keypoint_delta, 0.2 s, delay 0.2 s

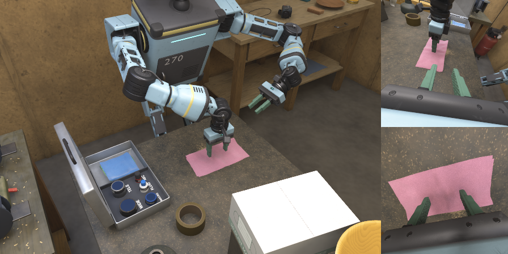R 107 888 897, -1 100 0, -89 -1 -46, 66. L 269 783 1046, -76 47 -44, -50 0 87, 34. Base. Camera 930, 0 65 76, 100 0 0

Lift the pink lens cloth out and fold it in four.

R500510500 L500500500 B500500500
